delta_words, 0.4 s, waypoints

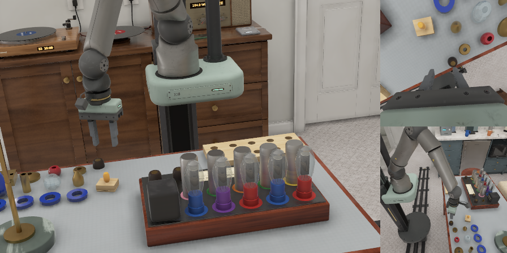R -277 593 1314, 0 100 0, -97 0 25, 46. Base. Camera 675, -3 39 92, 100 7 0

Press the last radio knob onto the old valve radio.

R left 29 down 34 away 8 cw 2 B500500500
